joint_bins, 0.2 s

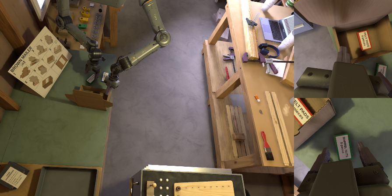R joints 19 8 -65 89 29 -90 59, 434 -7 920, 32 -16 -93, -42 -91 1, 80. L joints 56 42 -81 92 -39 -33 94, 581 162 986, 50 -20 -84, -37 -93 0, 0. Torso joints 603. Base. Camera 1180 365 2238, -45 6 -89, -17 97 15

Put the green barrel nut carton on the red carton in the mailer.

123 123 131 113 127 142 128 216 128 128 128 128 128 128 128 1 128 128 128 128
